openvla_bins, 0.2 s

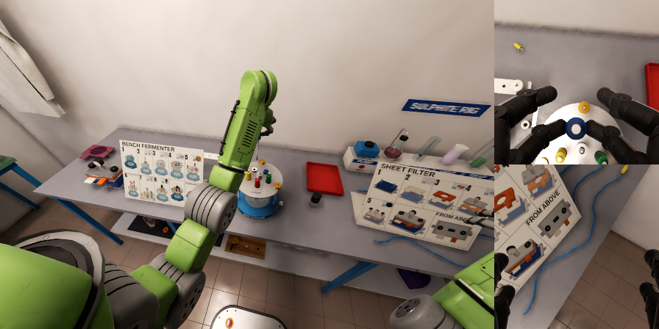R 680 199 440, 53 43 73, 39 65 -65, 126, tips 18 -74 147, 18 74 147, -18 74 147, -18 -74 147. L 46 -138 665, 8 20 98, 99 9 -10, 38, tips 18 27 147, 18 -27 147, -18 -16 145, -18 15 145. Base. Camera 1572, 0 -71 -70

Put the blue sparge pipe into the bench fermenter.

128 128 128 128 128 128 255 128 128 128 128 128 128 128 128 128 128 128 128 147 141 123 127 147 147 75 128 128 128 128 128 128 128 128 128 128 128 128 128 128 128
